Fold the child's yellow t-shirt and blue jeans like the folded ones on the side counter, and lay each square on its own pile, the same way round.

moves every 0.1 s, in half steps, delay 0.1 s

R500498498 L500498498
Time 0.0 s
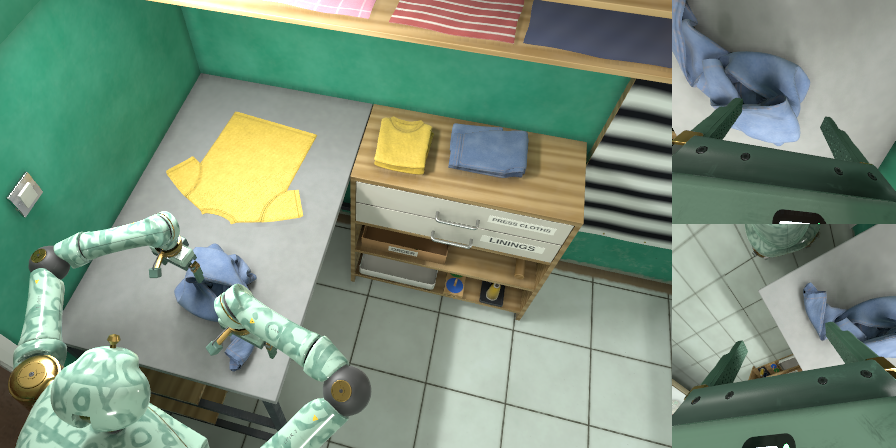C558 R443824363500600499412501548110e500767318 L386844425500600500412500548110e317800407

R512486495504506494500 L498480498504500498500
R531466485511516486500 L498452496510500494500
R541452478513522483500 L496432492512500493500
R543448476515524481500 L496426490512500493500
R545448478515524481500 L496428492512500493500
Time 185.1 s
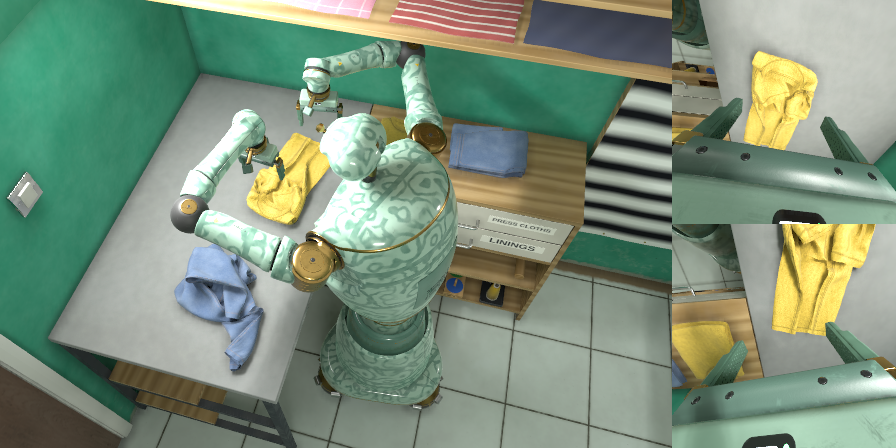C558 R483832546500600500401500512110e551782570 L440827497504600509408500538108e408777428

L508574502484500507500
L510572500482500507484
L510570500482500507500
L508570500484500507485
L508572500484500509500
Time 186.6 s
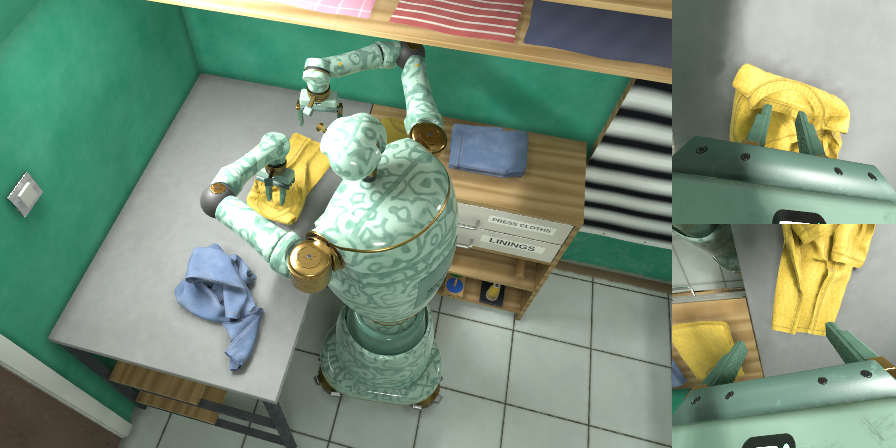C558 R483832546500600500401500512110e551783570 L444870498491597477407500538034e418798448

L492540494508500498500
L496524496
hold
hold
hold
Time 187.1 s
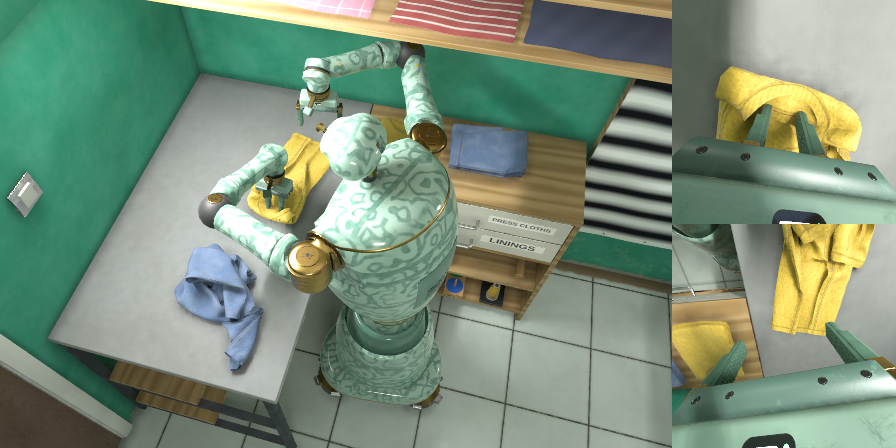C558 R483832546500600500401500512110e551783570 L443876497492598481407500538034e416802446

hold
L500502498
L500504498
L502504498
L500504498
L500504498
L500504498500500500496
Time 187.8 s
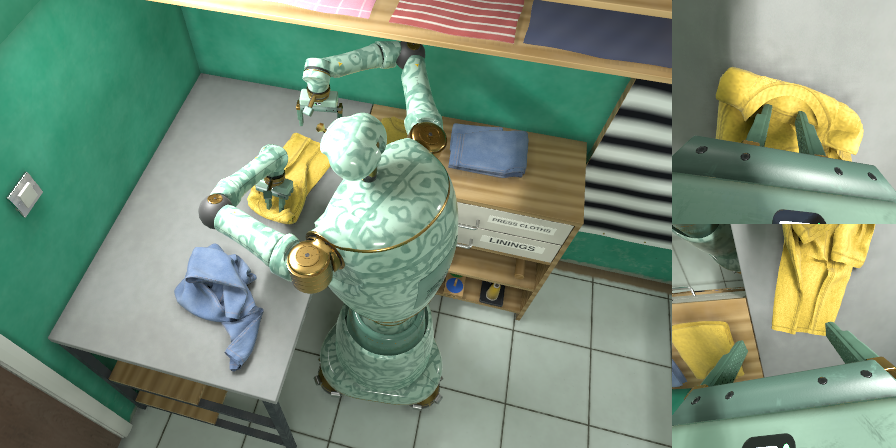C558 R483832546500600500401500512110e551783570 L443877497492598481407500538034e416803446

hold
hold
hold
L498504500500500502496
hold
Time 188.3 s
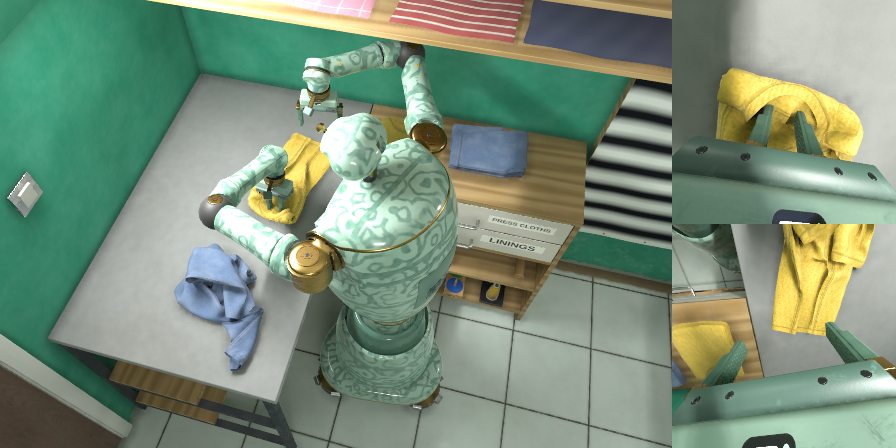C558 R483832546500600500401500512110e551783570 L443878497492598481407500538026e416803446

hold
hold
L498502498500500500495
hold
L498504500
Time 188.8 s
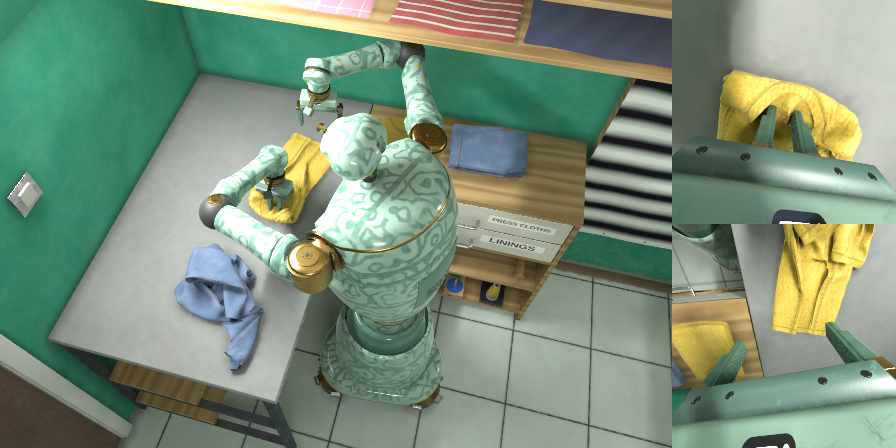C558 R483832546500600500401500512110e551783570 L443878497492598481407500538022e416803446

hold
L498502500500500502496
hold
L498504500
hold
L498504498502500500496
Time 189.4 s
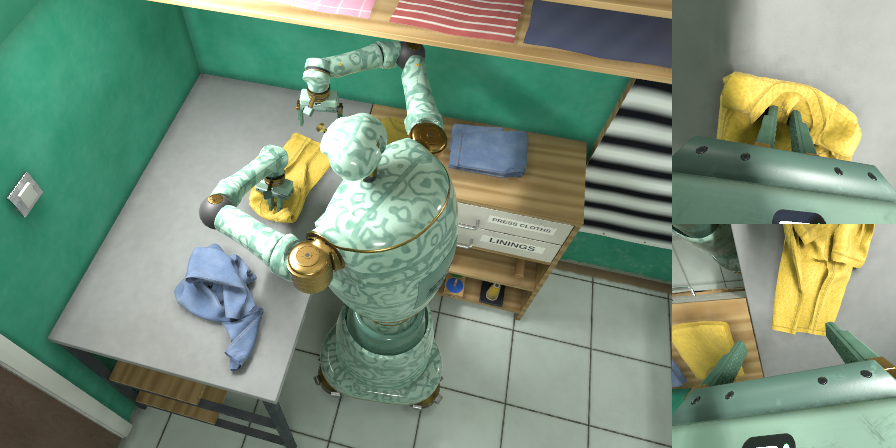C558 R483832546500600500401500512110e551783570 L443878497492598481407500538019e417803446

hold
L498502500500500502500
hold
L498504500500500502495
hold
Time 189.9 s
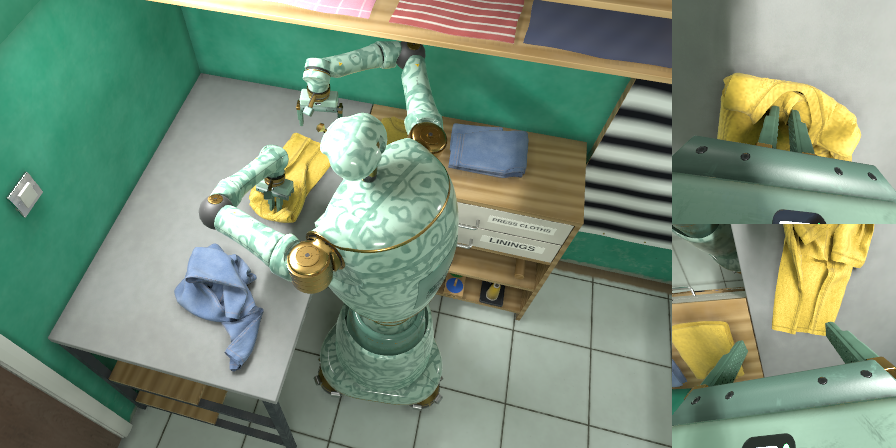C558 R483832546500600500401500512110e551783570 L443878497492598481407500538011e416803446

hold
hold
hold
hold
L498504500500500500495
L498504500500500500495
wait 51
L496490498504500500500
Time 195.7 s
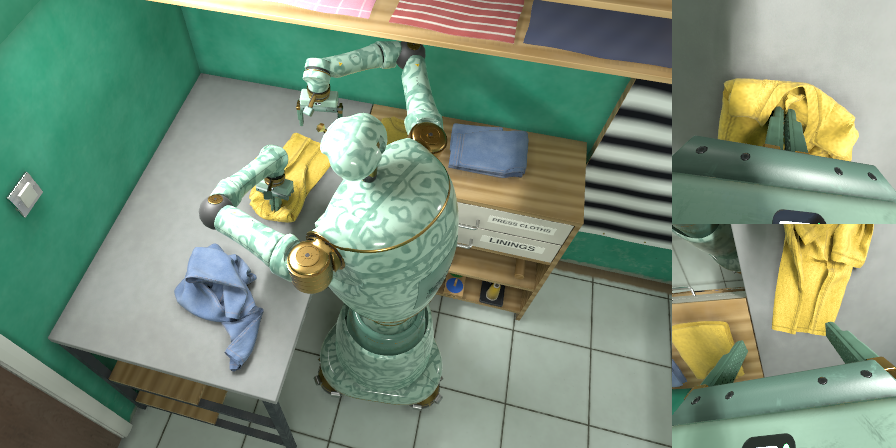C558 R483832546500600500401500512110e551783570 L443878497492598481407500538005e416803446

L494482494508500498500
L492476494510500498500
R500498498 L494474494508500498500
L496474494508500496500
L496476494508500496500
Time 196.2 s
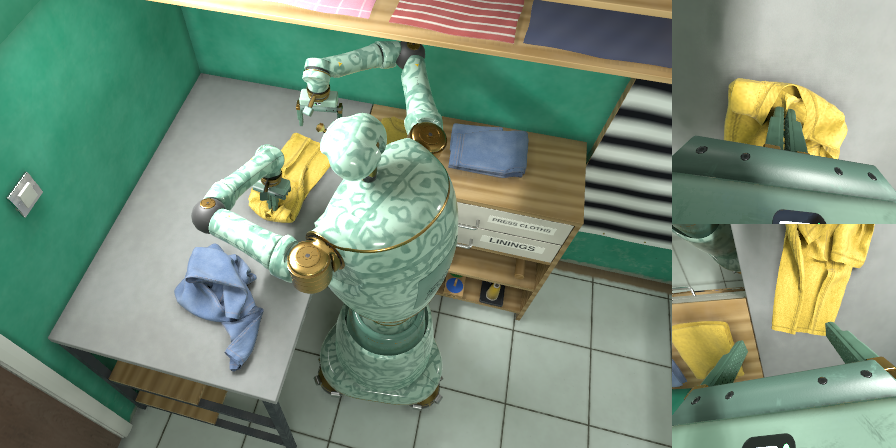C558 R483832546500600499401500512110e551783570 L441872496494599489408499538004e412800440

L493478488512500495500
L493484484514500495500
L491486480516498493500
L491486480516500493500
L491486480516500493500
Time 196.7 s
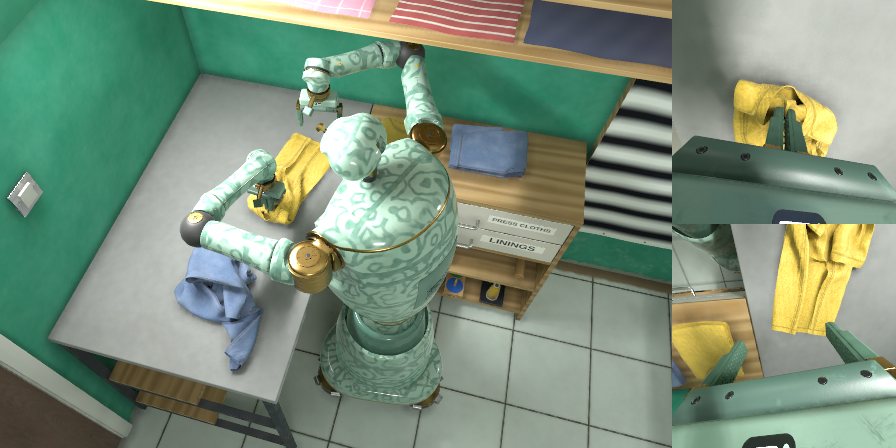C558 R483832546500600499401500512110e551783570 L439867491500600503407499538004e406800427

L491486482516500493500
hold
L498496496
L500498500500500500500
hold
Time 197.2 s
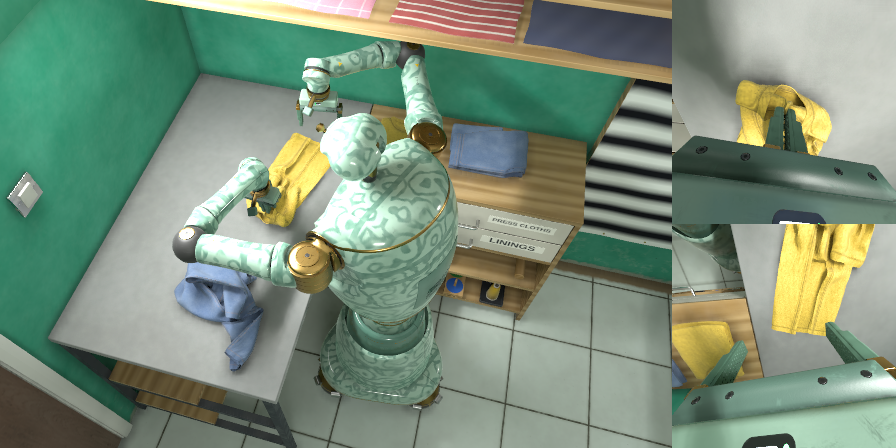C558 R483832546500600499401500512110e551783570 L438865489503599510407499538004e404801420

hold
hold
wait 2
L502506496
L502512492500500498505
L500510492
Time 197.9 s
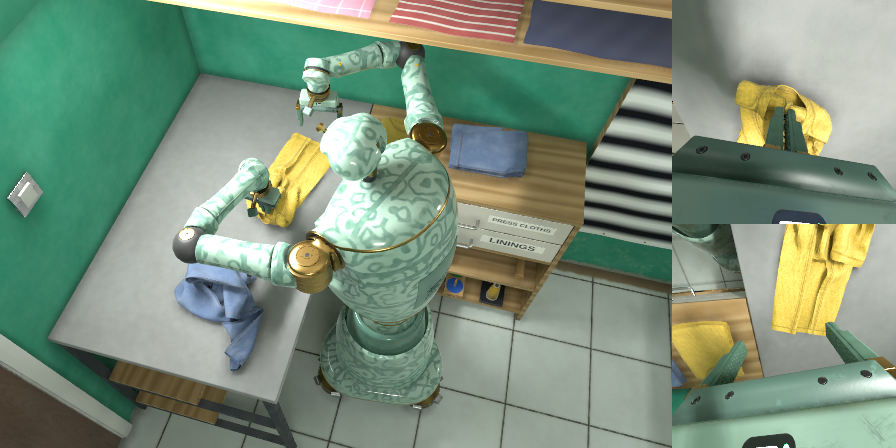C558 R483832546500600500401500512110e551783570 L438867488504599510407500538008e404802419

L498504494500500500508
L498502494
L500500494500500500508
L500500496
L498496496500500500503
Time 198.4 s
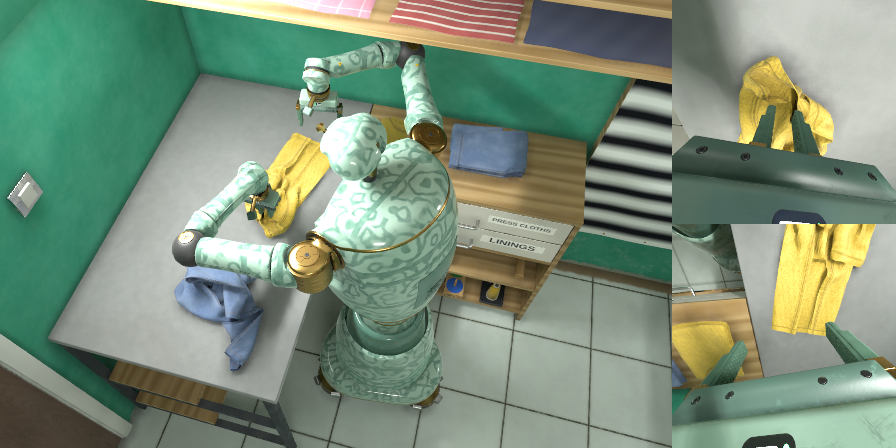C558 R483832546500600500401500512110e551783570 L438867487504599510407500538024e403802418

L500476498498500500500
L502452502496500502503
L504440506496500502500
L504442506496500502513
L507446516494500502500
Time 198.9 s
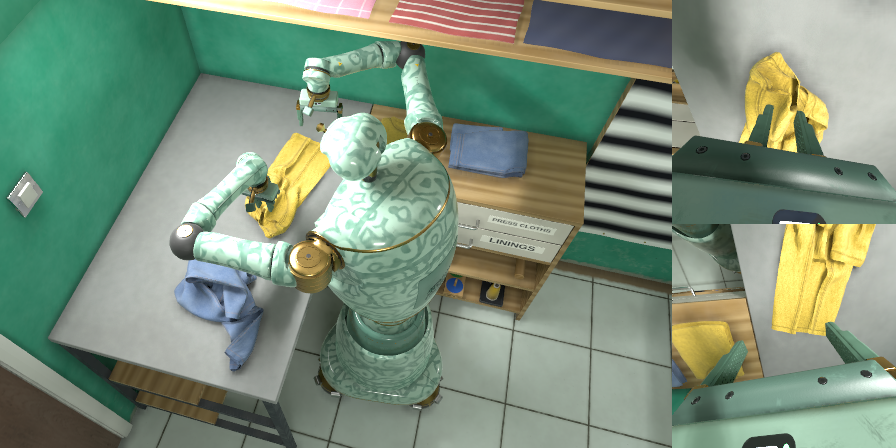C558 R483832546500600500401500512110e551783570 L438856488503600507407500537043e404794420

L511450527494500502514
L515454531494500504500
L515454533494500504513
L513454531494500502500
L511456529496500502500
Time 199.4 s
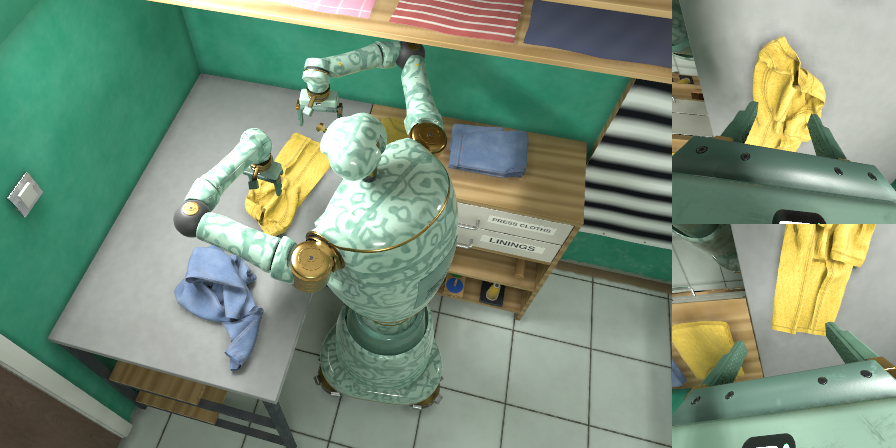C558 R483832546500600500401500512110e551783570 L441843496501600501407500537070e408783431

L509472518
hold
hold
hold
hold
